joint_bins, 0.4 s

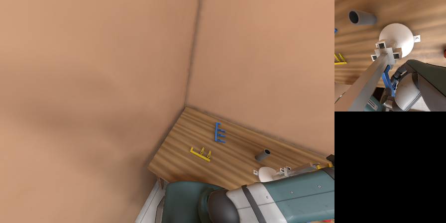R joints 74 45 84 103 5, 179 -343 151, -23 97 -3, -5 -4 -100, 3, tips 18 33 107, 19 58 108, 6 45 63. Torso joints 487. Base. Head 8 46. Camera 19 183 719, 68 9 -72, 13 -99 0

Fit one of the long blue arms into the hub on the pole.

129 129 129 126 128 1 128 128 128 128 128 128 128 128 128 128 128 128 128 128 128
